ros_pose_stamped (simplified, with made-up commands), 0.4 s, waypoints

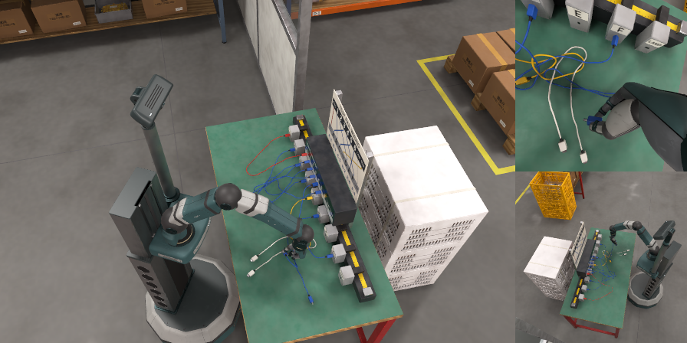R 526 84 121, -72 -1 -69, 69 -2 -72, 1, tips 16 35 124, 16 58 126, 7 45 63. Base. Camera 702 -775 1874, -20 57 -80, 95 30 -2
pose: {position: {x: 0.5261, y: 0.0845, z: 0.1208}, orientation: {x: -0.655, y: -0.645, z: 0.285, w: 0.271}}
gripper: {position: 0.0009}
thumb: {thumb_x: 0.0163, thumb_y: 0.0354, thumb_z: 0.1243}
index: {index_x: 0.0163, index_y: 0.0577, index_z: 0.1256}
middle: {middle_x: 0.0068, middle_y: 0.0448, middle_z: 0.0632}
base: {forward: 0.0000, left: 0.0000, turn_left: 0.000}

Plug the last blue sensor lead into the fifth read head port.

pose: {position: {x: 0.5390, y: 0.1234, z: 0.1203}, orientation: {x: -0.831, y: -0.462, z: 0.144, w: 0.275}}
gripper: {position: 0.0000}
thumb: {thumb_x: 0.0186, thumb_y: 0.0679, thumb_z: 0.1085}
index: {index_x: 0.0221, index_y: 0.0256, index_z: 0.1085}
middle: {middle_x: 0.0068, middle_y: 0.0449, middle_z: 0.0632}
base: {forward: 0.0001, left: 0.0000, turn_left: 0.000}
